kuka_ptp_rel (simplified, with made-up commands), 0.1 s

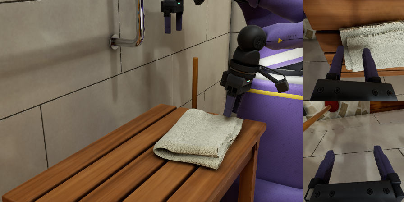R joints 109 3 -80 96 -92 101 -88, 370 72 644, 0 0 -100, 0 100 0, 68. L joints -46 -7 66 135 62 -79 -53, 64 343 496, 19 6 -98, 9 99 8, 32. Torso joints 17. Camera -207 1156 808, 50 -80 -32, -85 -52 -2

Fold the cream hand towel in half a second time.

L: PTP_REL {A1 0.53, A2 -0.44, A3 -0.88, A4 -0.95, A5 -0.89, A6 1.22, A7 -1.03}
